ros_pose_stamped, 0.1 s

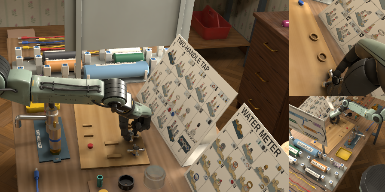R 718 138 34, 0 0 -100, 66 75 0, 8, tips 20 37 149, 21 76 150, 8 52 90, -13 48 80. Base. Camera 620 -978 929, 10 83 -55, 99 -6 9
pose: {position: {x: 0.7185, y: 0.1378, z: 0.0344}, orientation: {x: 0.356, y: 0.935, z: -0.002, w: 0.002}}
gripper: {position: 0.0084}
thumb: {thumb_x: 0.0197, thumb_y: 0.0368, thumb_z: 0.1487}
index: {index_x: 0.0211, index_y: 0.0763, index_z: 0.1500}
middle: {middle_x: 0.0082, middle_y: 0.0524, middle_z: 0.0895}
ring: {ring_x: -0.0134, ring_y: 0.0484, ring_z: 0.0801}
base: {forward: 0.0000, left: 0.0000, turn_left: 0.000}

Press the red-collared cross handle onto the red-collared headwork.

pose: {position: {x: 0.7187, y: 0.1379, z: 0.0345}, orientation: {x: 0.356, y: 0.935, z: -0.001, w: 0.002}}
gripper: {position: 0.0091}
thumb: {thumb_x: 0.0196, thumb_y: 0.0351, thumb_z: 0.1487}
index: {index_x: 0.0211, index_y: 0.0753, index_z: 0.1500}
middle: {middle_x: 0.0082, middle_y: 0.0524, middle_z: 0.0897}
ring: {ring_x: -0.0134, ring_y: 0.0476, ring_z: 0.0796}
